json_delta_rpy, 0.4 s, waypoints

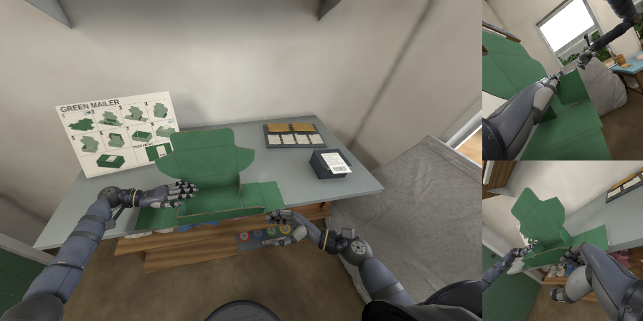R 341 -146 895, 0 97 -26, 100 0 0, 60, tips 15 9 124, 21 84 125, 3 85 125, -12 85 122, -27 87 109. L 492 157 846, -8 -61 -79, -7 79 -60, 27, tips 50 -106 73, 26 -144 97, 4 -153 102, -18 -145 98, -39 -121 87. Base. Camera 125 -14 1427, 70 -11 -70, -16 -99 0

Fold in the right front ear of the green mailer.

{"right": {"position": {"x": 2.9, "y": 0.8, "z": -1.1}, "rotation": {"roll": 0.0, "pitch": 0.3, "yaw": 0.1}, "thumb": {"thumb_x": -0.1, "thumb_y": 0.3, "thumb_z": 0.0}, "index": {"index_x": -0.1, "index_y": 0.3, "index_z": -0.5}, "little": {"little_x": 0.1, "little_y": -0.6, "little_z": 0.0}}, "left": {"position": {"x": -4.0, "y": 0.6, "z": -24.0}, "rotation": {"roll": 2.1, "pitch": 2.8, "yaw": -0.2}, "grip": 0.38, "thumb": {"thumb_x": 10.0, "thumb_y": 10.0, "thumb_z": 9.0}, "index": {"index_x": 0.2, "index_y": 0.4, "index_z": 0.3}, "ring": {"ring_x": -0.1, "ring_y": 0.1, "ring_z": -0.3}, "little": {"little_x": -4.2, "little_y": 7.4, "little_z": 6.5}}, "base": {"forward": -0.1, "left": 0.0, "turn_left": 0.0}}
